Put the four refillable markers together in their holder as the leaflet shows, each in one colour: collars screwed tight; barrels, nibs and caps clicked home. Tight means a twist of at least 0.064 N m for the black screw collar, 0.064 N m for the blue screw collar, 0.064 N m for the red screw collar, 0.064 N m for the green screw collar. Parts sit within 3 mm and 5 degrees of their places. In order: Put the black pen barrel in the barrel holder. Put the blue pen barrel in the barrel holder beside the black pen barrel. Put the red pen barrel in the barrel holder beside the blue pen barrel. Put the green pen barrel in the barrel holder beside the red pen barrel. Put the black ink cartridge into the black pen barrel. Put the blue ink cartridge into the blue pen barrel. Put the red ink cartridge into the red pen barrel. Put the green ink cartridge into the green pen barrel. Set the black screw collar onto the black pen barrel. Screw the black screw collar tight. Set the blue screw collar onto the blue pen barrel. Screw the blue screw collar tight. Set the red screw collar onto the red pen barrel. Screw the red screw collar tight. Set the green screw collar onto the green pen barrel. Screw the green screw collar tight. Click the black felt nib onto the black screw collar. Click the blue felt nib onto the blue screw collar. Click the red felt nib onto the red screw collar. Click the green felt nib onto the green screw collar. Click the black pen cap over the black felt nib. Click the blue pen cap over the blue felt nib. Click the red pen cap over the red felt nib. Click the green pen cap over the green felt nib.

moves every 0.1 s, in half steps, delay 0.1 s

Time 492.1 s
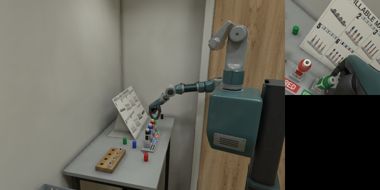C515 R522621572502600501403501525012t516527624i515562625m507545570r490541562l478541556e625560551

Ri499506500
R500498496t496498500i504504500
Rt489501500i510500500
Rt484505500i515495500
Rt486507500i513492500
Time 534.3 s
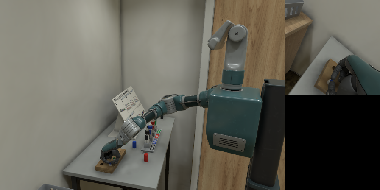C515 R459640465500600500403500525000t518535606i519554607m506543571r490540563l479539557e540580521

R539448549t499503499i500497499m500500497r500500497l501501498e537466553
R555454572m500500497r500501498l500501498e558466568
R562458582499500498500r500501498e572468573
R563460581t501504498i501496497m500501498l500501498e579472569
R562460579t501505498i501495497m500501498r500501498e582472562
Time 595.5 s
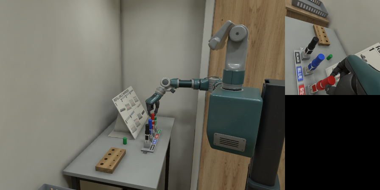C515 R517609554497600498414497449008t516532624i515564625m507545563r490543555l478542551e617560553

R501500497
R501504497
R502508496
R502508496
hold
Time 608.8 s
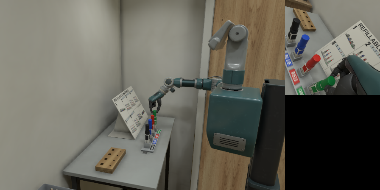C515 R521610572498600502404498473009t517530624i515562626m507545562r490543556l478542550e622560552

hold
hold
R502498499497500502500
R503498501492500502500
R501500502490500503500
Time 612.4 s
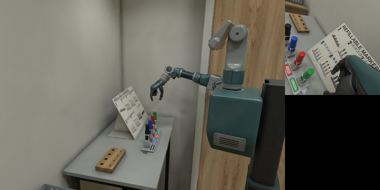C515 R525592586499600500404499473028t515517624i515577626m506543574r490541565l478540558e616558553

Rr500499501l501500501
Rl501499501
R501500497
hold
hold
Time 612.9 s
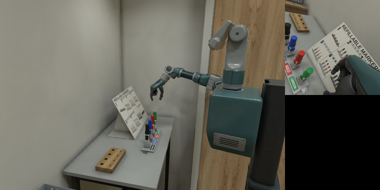C515 R525592586500600500404500473028t515517624i515577626m506543574r490540566l479539560e616558553

hold
hold
hold
hold
hold
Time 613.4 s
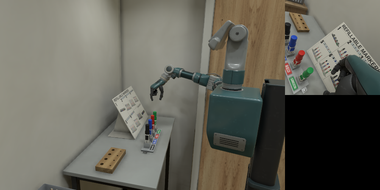C515 R525592586500600500404500473028t515517624i515577626m506543574r490540566l479539560e616558553

done
